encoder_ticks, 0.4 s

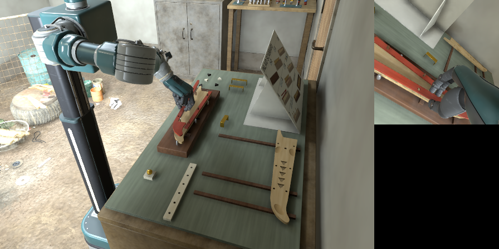R joints 93 18 -115 129 44 -86 120, 399 46 93, -1 0 -100, 100 0 -1, 11, tips 15 32 125, 24 57 125, 6 58 125, -10 42 56, -22 42 51. Torso joints 794. Base. Camera 747 -844 700, -29 76 -59, 94 32 -4
3112,2248,741,3510,2547,1068,3414,11,15,32,125,24,57,125,6,58,125,-10,42,56,-22,42,51,794,0,0,2048

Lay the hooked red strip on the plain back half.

3106,2252,736,3508,2530,1073,3418,0,15,42,121,23,52,124,6,54,123,-10,42,57,-22,42,51,794,0,0,2048
